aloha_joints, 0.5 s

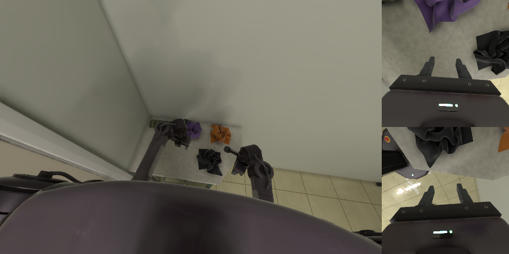R joints -19 -1 2 111 -25 -91 -49, 347 -202 890, 0 0 -100, 95 -31 0, 57. L joints 5 -2 -6 87 -58 -92 49, 433 114 884, 0 0 -100, -27 -96 0, 53. Torso joints 900. Base. Head 9 57. Camera 123 10 1598, 53 8 -84, 15 -99 0
[0.080, -0.040, -0.100, 1.512, -1.015, -1.608, 0.847, 0.49, -0.335, -0.020, 0.034, 1.931, -0.437, -1.595, -0.853, 0.51, 0.900, 0.000, 0.000, 0.000, 0.152, 0.998]

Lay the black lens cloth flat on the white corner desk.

[0.050, -0.055, -0.197, 1.537, -1.131, -1.621, 0.713, 0.46, -0.323, -0.009, -0.002, 1.915, -0.513, -1.595, -0.943, 0.48, 0.900, 0.000, 0.000, 0.000, 0.153, 0.998]
